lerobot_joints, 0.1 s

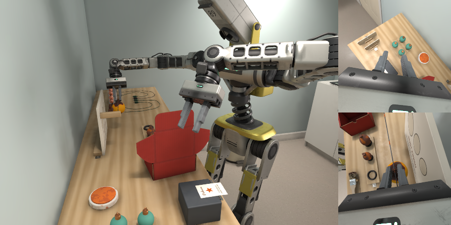R joints 25 83 -23 68 -60 86 -85, 404 -516 201, 26 55 -80, 91 -42 0, 16. L joints 120 44 -109 110 -109 78 83, 531 203 331, 62 17 -77, 26 -97 0, 36. Torso joints 468. Base. Camera 909 612 585, -56 -74 -36, -79 61 -1
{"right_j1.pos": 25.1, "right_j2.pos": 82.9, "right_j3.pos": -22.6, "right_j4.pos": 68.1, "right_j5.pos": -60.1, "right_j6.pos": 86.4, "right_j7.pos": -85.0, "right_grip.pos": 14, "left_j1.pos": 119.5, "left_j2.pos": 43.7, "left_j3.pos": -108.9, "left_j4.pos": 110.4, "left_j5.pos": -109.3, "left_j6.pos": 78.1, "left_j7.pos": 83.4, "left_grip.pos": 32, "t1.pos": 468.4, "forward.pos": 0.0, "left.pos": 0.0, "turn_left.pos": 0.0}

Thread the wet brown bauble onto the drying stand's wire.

{"right_j1.pos": 26.6, "right_j2.pos": 80.9, "right_j3.pos": -23.0, "right_j4.pos": 75.8, "right_j5.pos": -62.7, "right_j6.pos": 82.6, "right_j7.pos": -77.2, "right_grip.pos": 0, "left_j1.pos": 119.5, "left_j2.pos": 43.7, "left_j3.pos": -108.9, "left_j4.pos": 110.4, "left_j5.pos": -109.3, "left_j6.pos": 78.1, "left_j7.pos": 83.4, "left_grip.pos": 32, "t1.pos": 468.3, "forward.pos": 0.0, "left.pos": 0.0, "turn_left.pos": 0.0}
